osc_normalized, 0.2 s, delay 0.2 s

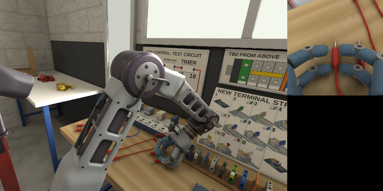R 661 -59 815, -63 38 -68, 52 86 0, 15, tips 18 -17 131, 18 14 131, -18 15 130, -18 -15 130. Base. Camera 247 -312 1246, 72 62 -32, 66 -75 5

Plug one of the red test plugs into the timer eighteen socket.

[0.000, 0.000, 0.000, 0.000, 0.000, 0.000, 1.00, 0.000, 0.015, 0.000, 0.000, -0.022, 0.001, 0.000, -0.016, -0.004, 0.000, 0.016, -0.004, 0.000, 0.000, 0.000]
